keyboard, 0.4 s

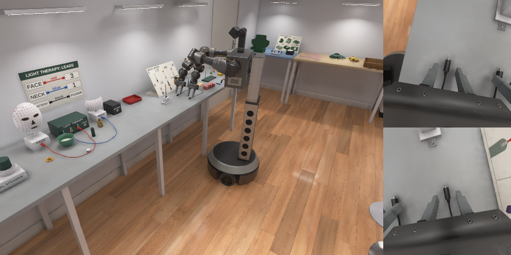R -126 877 2268, -24 90 -37, -83 0 55, 42. L -1 877 2185, -24 90 -36, -83 0 56, 42. Base. Camera 909, 1 49 87, 100 -1 0

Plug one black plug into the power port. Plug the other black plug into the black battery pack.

R> a3 f12 s5 L> a3 f12 s4
